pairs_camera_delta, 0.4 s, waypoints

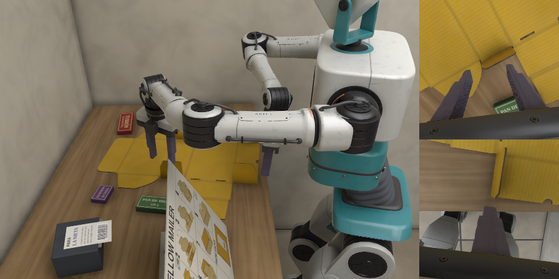R 174 99 1224, -4 82 57, 15 -56 81, 0. L -148 56 1236, 0 78 63, 87 31 -38, 60. Base. Camera 804, -3 -84 -54

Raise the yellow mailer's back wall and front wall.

R: position x=-6 y=-1 z=+4 rotation rx=+0.0 ry=-1.4 rz=+1.3 grip=+1 | L: position x=+6 y=+29 z=+19 rotation rx=+0.0 ry=-0.1 rz=+0.1 | base forward=+0 left=+0 turn_left=+0.0
